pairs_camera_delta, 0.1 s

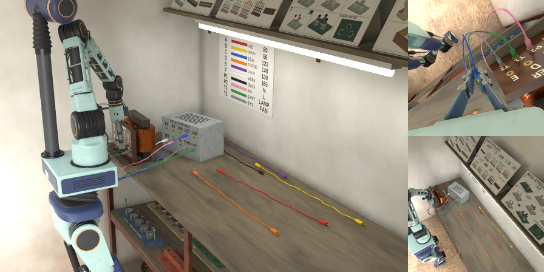R -369 35 2566, 10 94 32, -11 -31 95, 12. Base. Camera 966, -1 -95 -31

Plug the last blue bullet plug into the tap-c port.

position x=-31 y=-23 z=+52 rotation rx=+0.5 ry=-7.8 rz=-2.0 grip=-12 | base forward=+0 left=+0 turn_left=+0.0
